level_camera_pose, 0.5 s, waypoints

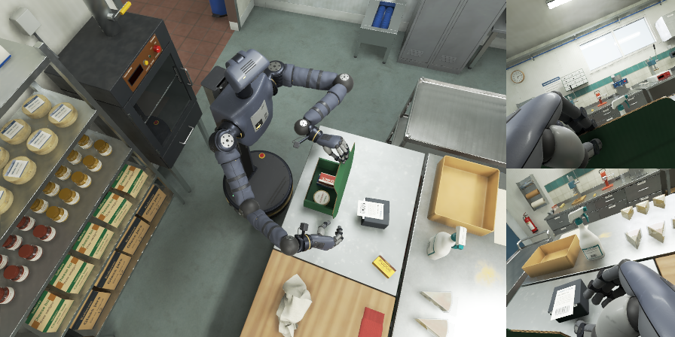R 196 1246 338, 47 50 73, 84 0 -54, 30, tips 15 24 125, 21 69 125, 4 69 125, -12 70 122, -28 72 109. L 253 1179 605, 51 65 -56, -64 72 27, 0, tips 16 -42 123, 21 -55 125, 5 -54 125, -13 -52 122, -28 -54 110. Base. Camera 1483, -10 89 44, 99 11 0
R549811334547550573584500446030t500500500i500500500m500500500r500500500l500500500 L563795401551565444436572527000t500500500i500500500m500500500r500500500l500500500 B500500500

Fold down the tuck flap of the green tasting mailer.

R549812334547550573584500446031i500501501m500499500l500501500 L560806402570533437469594514000t501482492i499513495m500505498r501504498l501503499
